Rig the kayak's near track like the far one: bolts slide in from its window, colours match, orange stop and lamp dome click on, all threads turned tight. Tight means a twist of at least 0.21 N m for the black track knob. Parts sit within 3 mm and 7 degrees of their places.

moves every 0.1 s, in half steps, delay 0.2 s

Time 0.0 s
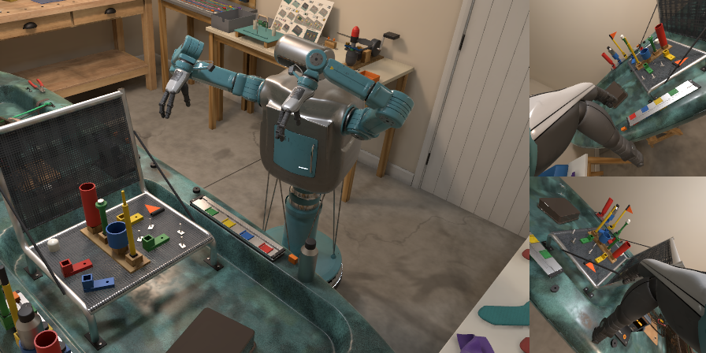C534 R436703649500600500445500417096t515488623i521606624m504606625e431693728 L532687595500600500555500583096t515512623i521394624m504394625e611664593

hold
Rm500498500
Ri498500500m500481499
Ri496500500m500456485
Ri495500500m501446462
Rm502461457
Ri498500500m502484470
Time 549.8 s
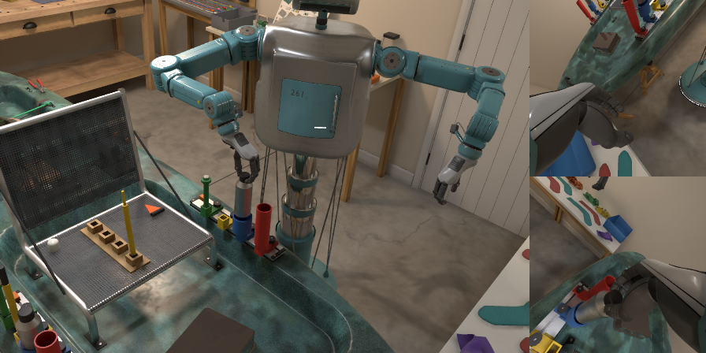C534 R499706553499600499573500432024t516526624i524565625m506565626e434658623 L649707545525595519575469559040t515481624i524426625m506426626e685648613

R500500500
hold
hold
hold
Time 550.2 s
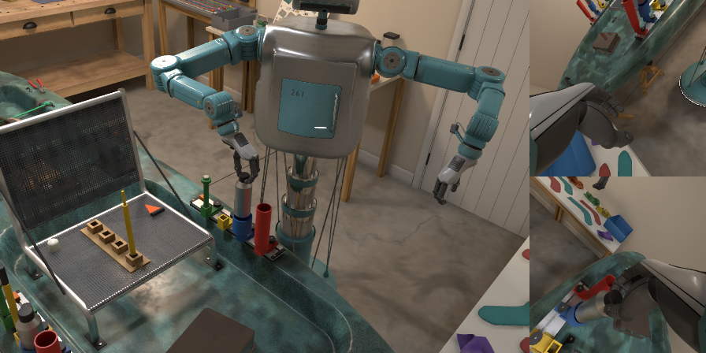C534 R499706553499600499573500432024t516526624i524565625m506565626e433659623 L649707545525595519575469559040t515481624i524426625m506426626e685648613

hold
R500508500500500498500
R500516500
R500520500500500498500
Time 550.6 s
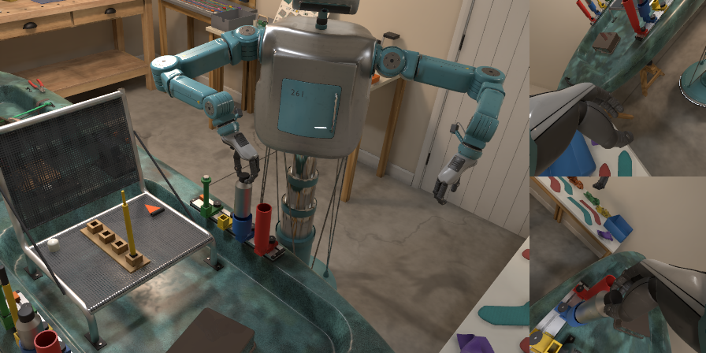C534 R499706553499600499573500432024t516526624i524565625m506565626e434659623 L649707545524595519575469559040t515481624i524426625m506426626e685648613

R500516500
R500510500
hold
hold
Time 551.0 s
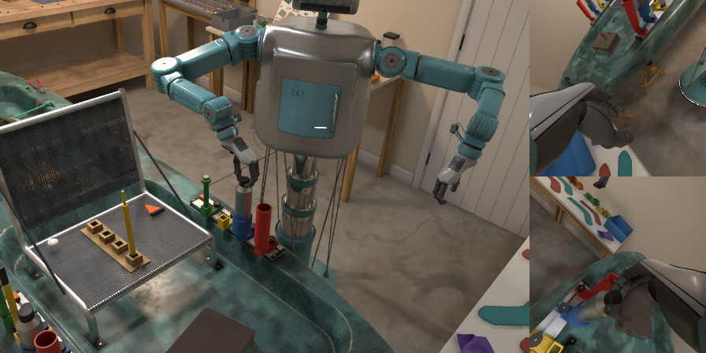C534 R499710553500600499573499432024t516526624i524565625m506565626e434660623 L649707545524595519575469559040t515481624i524426625m506426626e685648613

hold
R500516500
R500534498
R500540500
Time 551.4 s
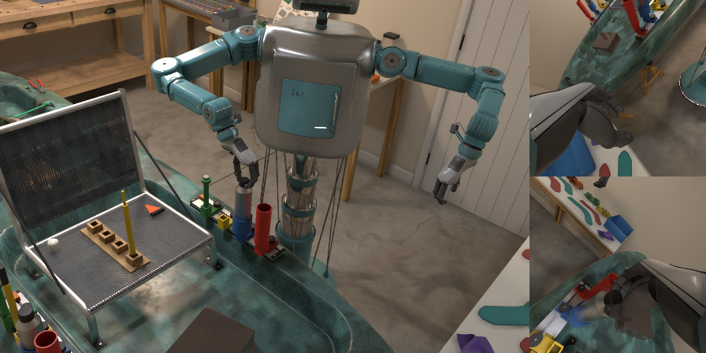C534 R499712553500600499573499432024t516526624i524565625m506565626e434661623 L649707545524595519575469559040t515481624i524426625m506426626e685648613

R502538502
R502532502
R500522500
R500510500
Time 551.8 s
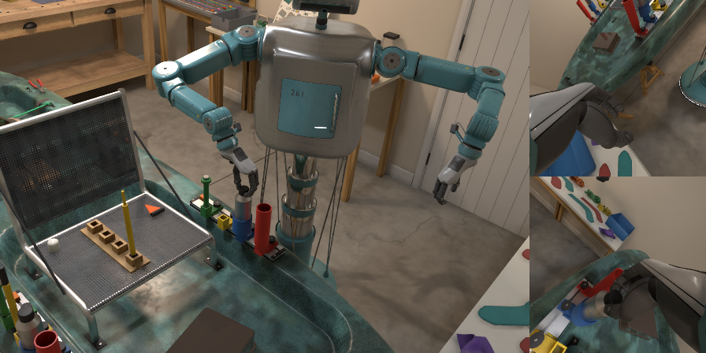C534 R499719553500600499573499432024t516526624i524565625m506565626e435664624 L649707545525595519575469559040t515481624i524426625m506426626e685648613

hold
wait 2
R500502500t500509498i499495499m500495498
Rt500501500i500499500m500499500
Rt500499500i500501500m500501500
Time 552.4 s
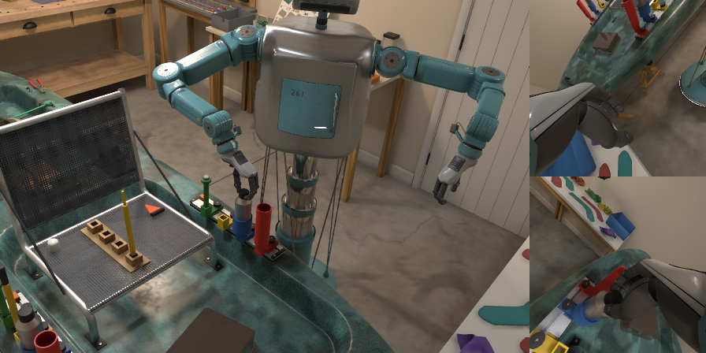C534 R499721553500600499573499432025t516526625i524565625m506566626e435666624 L649707545524595519575469559040t515481624i524426625m506426626e685648613

Rt500499500i500502500m500502500
Rt500499500i500503500m500502500
Rt500498500i500503500m500503500
Rt500492500i500508500m500508500
Rt500493500m500508500
Rt500496500i500505500
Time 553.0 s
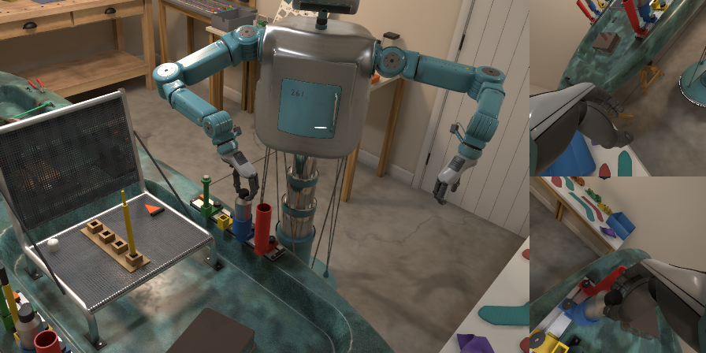C534 R499722553500600499573499432032t515523625i524569626m506569626e435666624 L649707545524595519575469559040t515481624i524426625m506426626e685648613

hold
hold
hold
R500490500
R500474500
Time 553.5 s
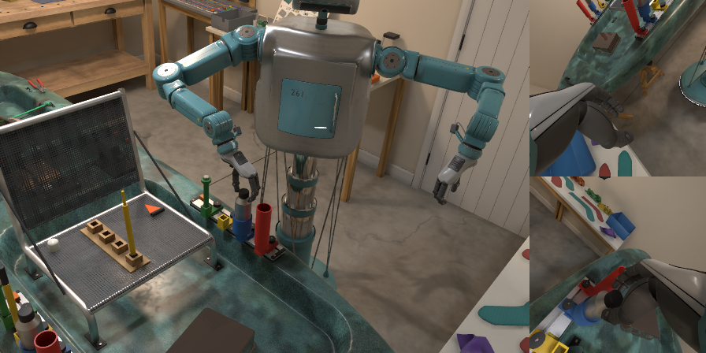C534 R499722553500600499573499432044t515517625i524576626m506576626e435666624 L649707545524595519575469559040t515481624i524426625m506426626e685648613

R498454500500504500500t500498500i500503500m500502500
R494438502500512500500e488468503
R483426507500520498500e481460514
R465420517502530498500
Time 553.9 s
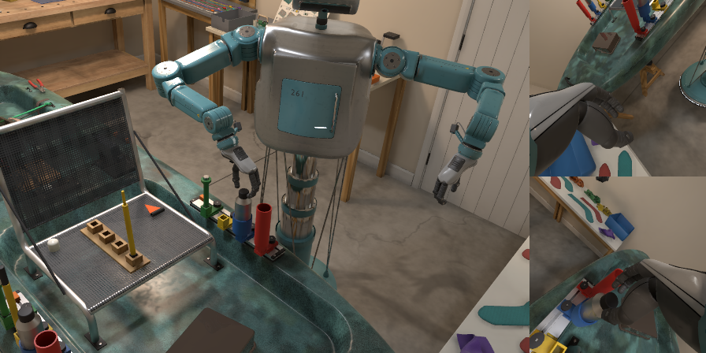C534 R499715554500600499571499430046t515516625i524577626m506577626e433662624 L649707545524595519575469559040t515481624i524426625m506426626e685648613

R448424526502536500500
R433434534502536500500
R421442539500536498500
R413450541500536498500
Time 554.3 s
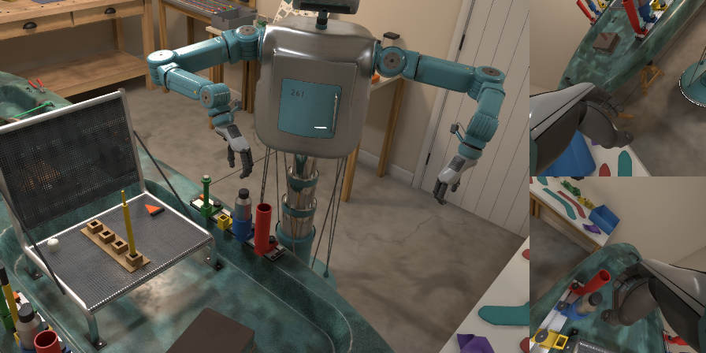C534 R492700557501600499556499417048t515515625i524578626m506578626e429655630 L649707545524595519575469559040t515481624i524426625m506426626e685648613

R409454542502534500500
R409460542502534500500
R407462542502534500500
R405464544502532500500
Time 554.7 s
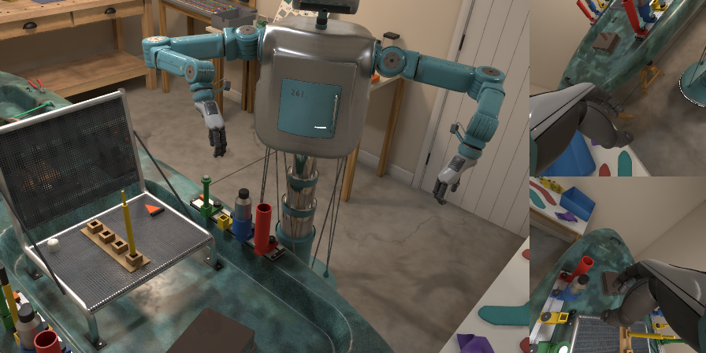C534 R472687567502600499530499405048t515515625i524578626m506578626e421647651 L649707545524595519575469559040t515481624i524426625m506426626e685648613

R405466544500532498500
R405470544500534498500
R407474542502536500500
R409476540502536500500
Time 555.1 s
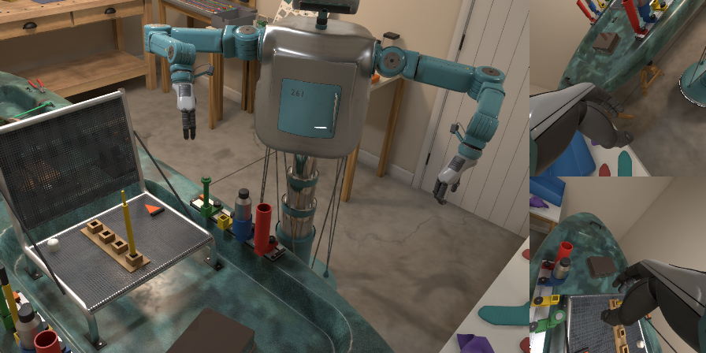C534 R454681575503600499508499400048t515515625i524578626m506578626e420644665 L649707545524595519575469559040t515481624i524426625m506426626e685648613

R420484533500536500500
R438494525500534500500
R459502517500528500500
R479506510500520500500
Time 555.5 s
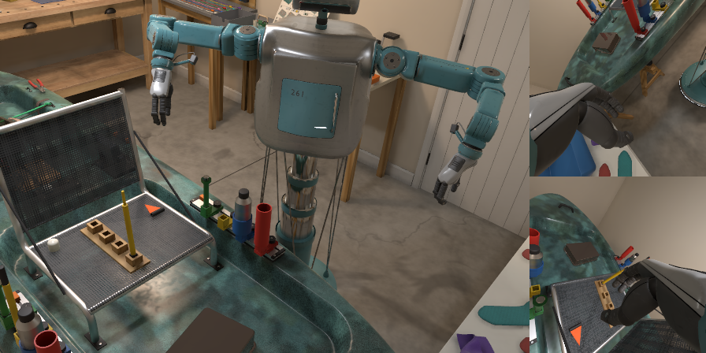C534 R433676584503600498478499402048t515515625i524578626m506578626e422640680 L649707545524595519575469559040t515481624i524426625m506426626e685648613

R492508503500512500500
hold
hold
hold
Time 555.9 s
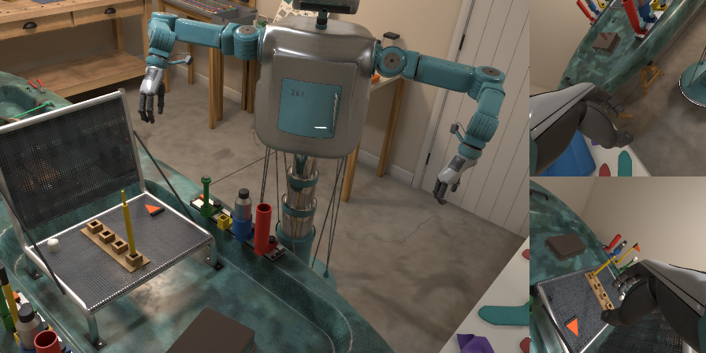C534 R429677586503600498466499406048t515515625i524578626m506578626e423640681 L649707545524595519575469559040t515481624i524426625m506426626e685648613

B501499501
B508497507
B520492518
B534488530
B546484540
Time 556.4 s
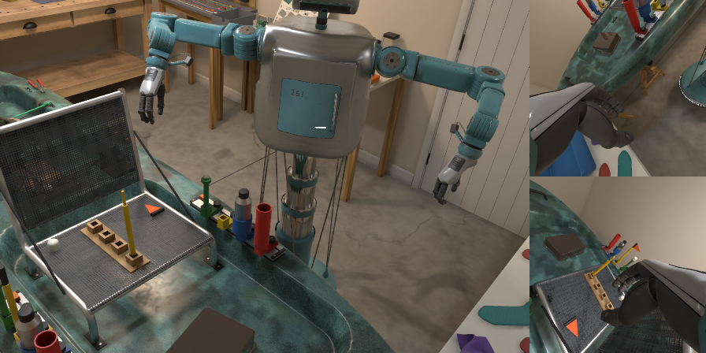C534 R429676584503600498467499406048t515515625i524578626m506578626e421640679 L650707545524595519574469559040t515481624i524426625m506426626e685648613

B552482545
B553482546
B549483543
B541486537
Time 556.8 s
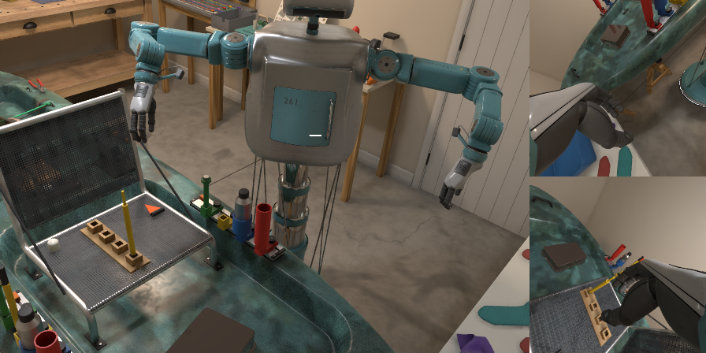C534 R428677547504600498479499402048t515515625i524578626m506578626e407640635 L652707538522595522566469569040t515481624i524426625m506426626e677647610

B530490527
B516495514
hold
hold
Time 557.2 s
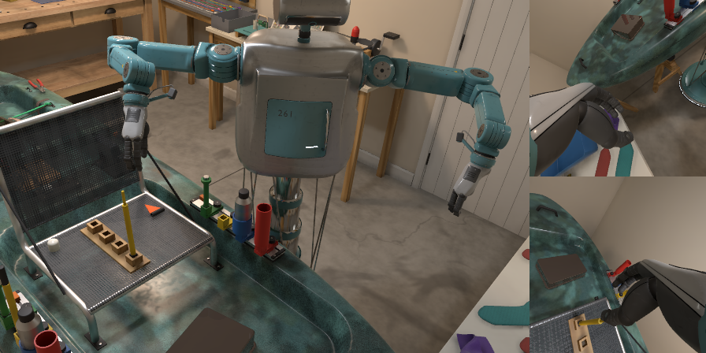C534 R431677519504600499489500401048t515515625i524578626m506578626e402640609 L655707532519595525559469575040t515481624i524426625m506426626e673648608

hold
hold
hold
hold
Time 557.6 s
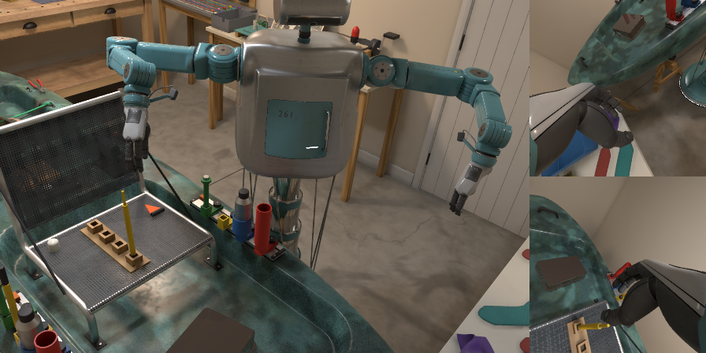C534 R432676520504600498489499401048t515515625i524578626m506578626e402640611 L655707534519595524559469575040t515481624i524426625m506426626e674648608

hold
E498500
E482498
E453493
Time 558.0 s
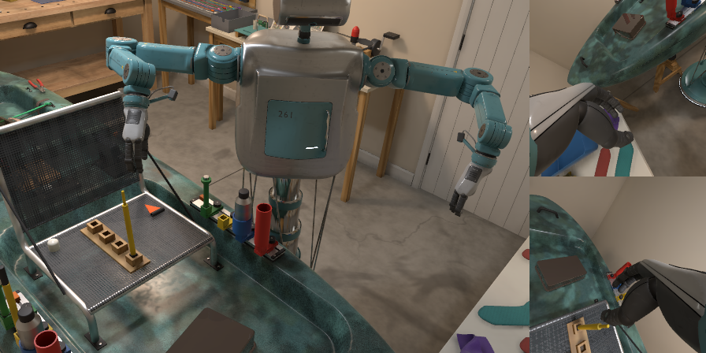C534 R432677520504600499489499401048t515515625i524578626m506578626e402640610 L655707533519595524559469575040t515481624i524426625m506426626e674648608

E420488
E393484
E380482
E384483
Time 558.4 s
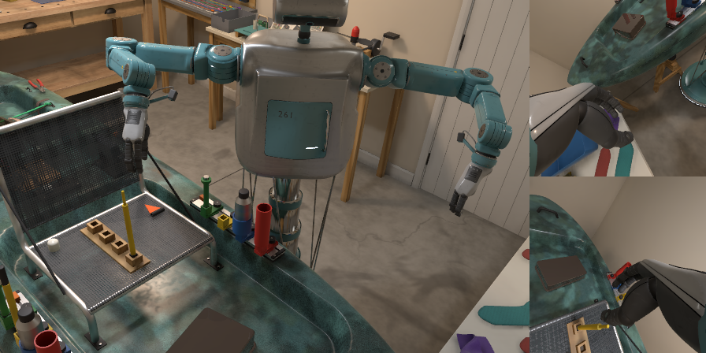C534 R432677520504600499489499401048t515515625i524578626m506578626e402640610 L655707533519595524559469575040t515481624i524426625m506426626e674648608

E405486
E439491
hold
hold
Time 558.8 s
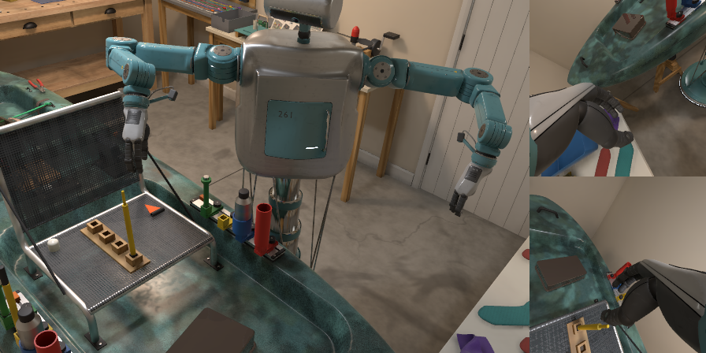C534 R432677520504600499489499401048t515515625i524578626m506578626e402640610 L655707533519595524559469575040t515481624i524426625m506426626e674648608

hold
hold
hold
hold
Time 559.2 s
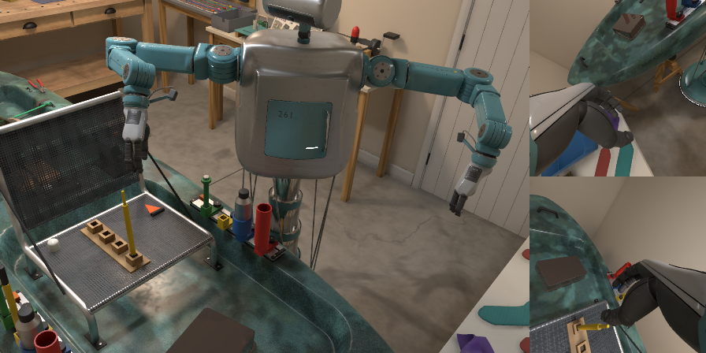C534 R432677520504600499489499401048t515515625i524578626m506578626e402640610 L655707533519595524559469575040t515481624i524426625m506426626e674648608

R498484501500506500500
R496468505500512500500
R490458514500520500500
R480456524502528499500
R463464534502534499500
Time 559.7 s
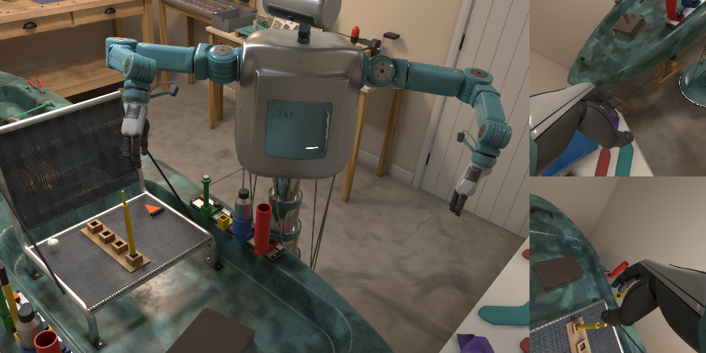C534 R431671521504600498481499402048t515515625i524578626m506578626e402639610 L655707533519595524559469575040t515481624i524426625m506426626e674648608

R447476540502536499500
R429490542502536499500
R418500540502536499500
R409510537501536502500
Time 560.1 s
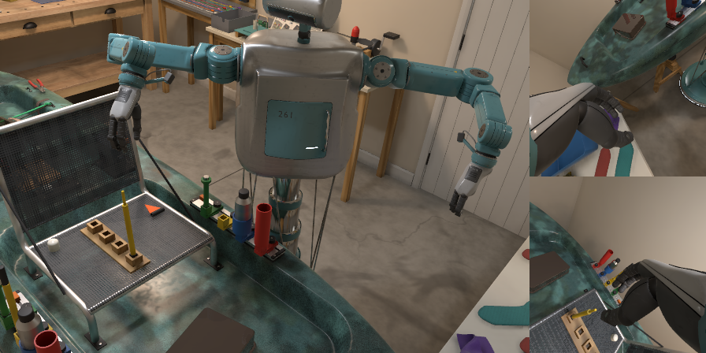C534 R422666528504600498459500409048t515515625i524578626m506578626e403638615 L655707533519595524559469575040t515481624i524426625m506426626e674648608

R401516533501536502500e507498541
R398524525502534499500
R399530520502532499500
R401540516500530500500
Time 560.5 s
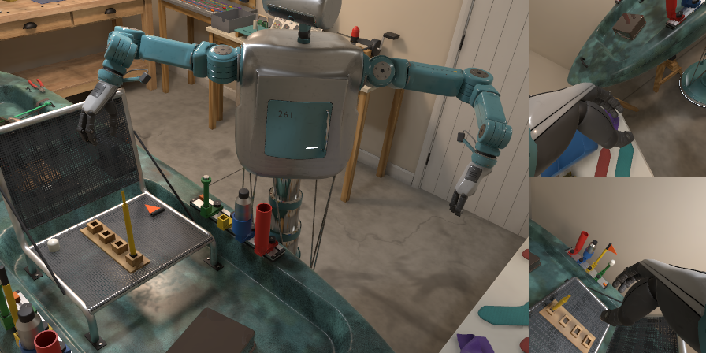C534 R402668535504600498437501423048t515515625i524578626m506578626e404636625 L655707533519595524559469575040t515481624i524426625m506426626e674648608

R404548509500528500500
R410560504500524500500
R420570500501524502500
R427578497501522502500
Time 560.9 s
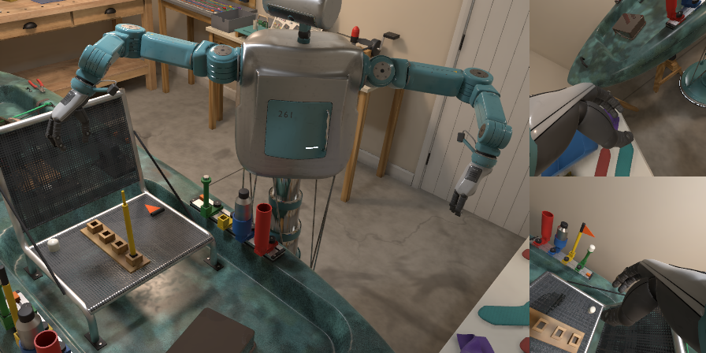C534 R378679538505600497420503440048t515515625i524578626m506578626e405636627 L655707533519595524559469575040t515481624i524426625m506426626e674648608

R438586495500520500500
R448594492498518501500
R457598491498516501500
R464602491500514500500
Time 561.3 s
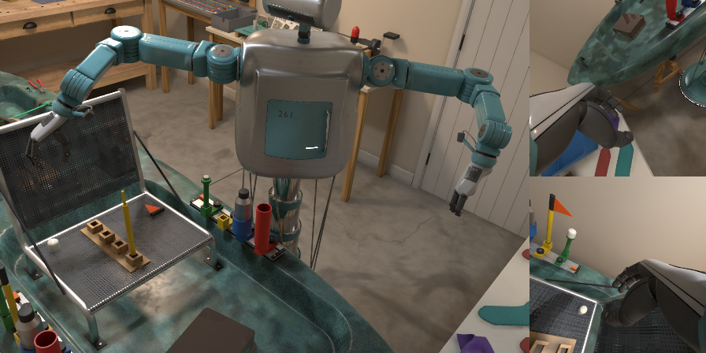C534 R366695538505600497412503452048t515515625i524578626m506578626e404637623 L655707533519595524559469575040t515481624i524426625m506426626e674648608

R473606492500512500500
R480608492500512500500
R485606493498512501500
R490606492498510501500
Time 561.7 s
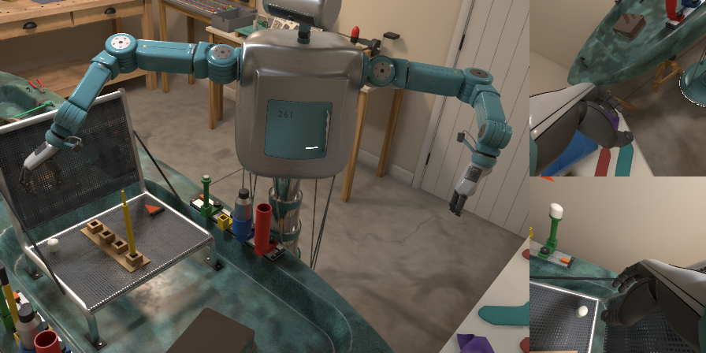C534 R358717537505600497408503461048t515515625i524578626m506578626e402641613 L655707533519595524559469575040t515481624i524426625m506426626e674648608

R493606493500508500500
R497600495500508500500
R499588496500506500500
R502568496501504502500
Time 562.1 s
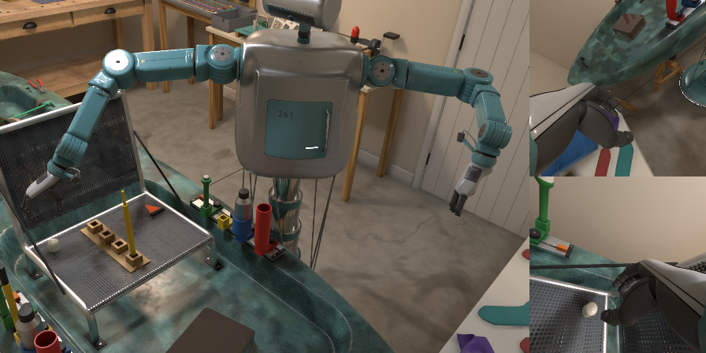C534 R356740535505600496405504468048t515515625i524578626m506578626e403649601 L655707533519595524559469575040t515481624i524426625m506426626e674648608

R502548499501504502500
R502526499
hold
hold
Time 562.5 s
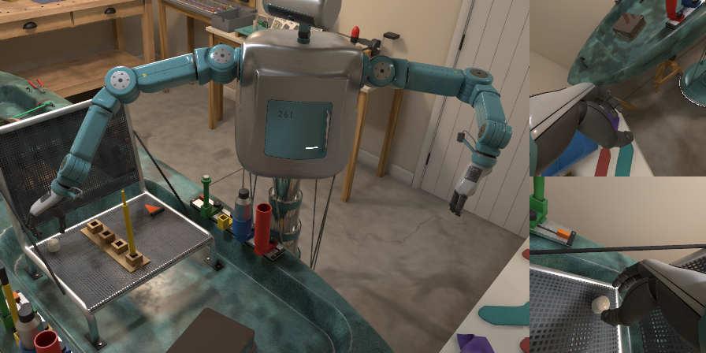C534 R356753535504600497404503471048t515515625i524578626m506578626e406658592 L655707533519595524559469575040t515481624i524426625m506426626e674648608

hold
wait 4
R497514500e505506487
R497528500498500501500e509514479
R500536497
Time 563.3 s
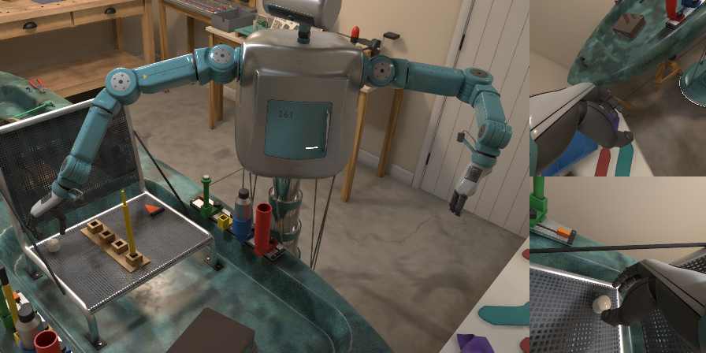C534 R356754535504600496404503471048t515515625i524578626m506578626e407659591 L655707533519595524559469575040t515481624i524426625m506426626e674648608

R502538499
R502534499
R502526499
R500514500
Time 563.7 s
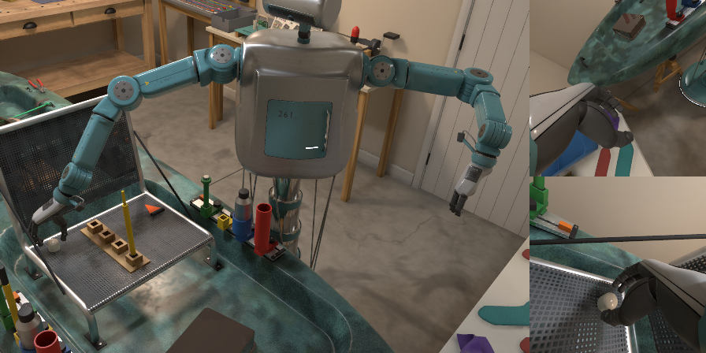C534 R356760534504600496404503471048t515515625i524578626m506578626e409663587 L655707533519595524559469575040t515481624i524426625m506426626e674648608

hold
hold
Rt500504500i500497500m500496500
Rt500506500i500495500m500494500
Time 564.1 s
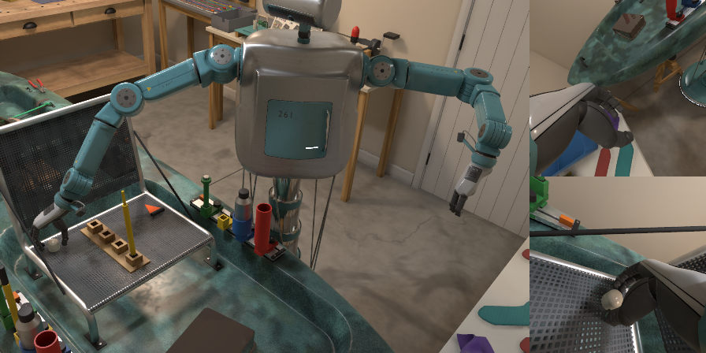C534 R356764534504600496404502471048t515515625i524578626m506578626e410666585 L655707533519595524559469575040t515481624i524426625m506426626e674648608

Rt500506500i500495500m500494500
Rt500505500i500494500m500494500
Rt500505500i500494500m500494500
Rt500505500i500494500m500494500
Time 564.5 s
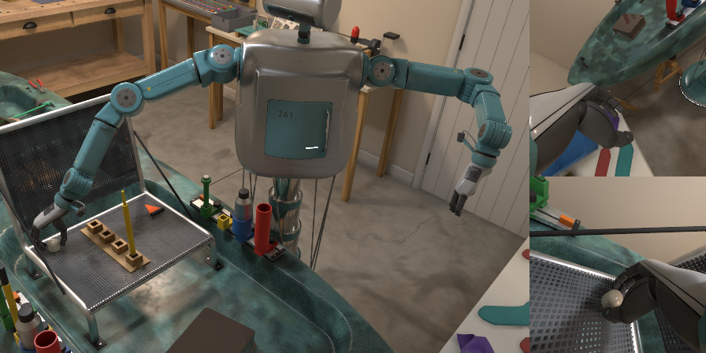C534 R356764534504600496404502471037t515521625i524573626m506572626e410666585 L655707533519595524559469575040t515481624i524426625m506426626e674648608

Rt500505500i500494500m500494500
Rt500506500i500494500m500494500
Rt500502499i500499500m500498499
R502502499t500507498i499498499m500497498
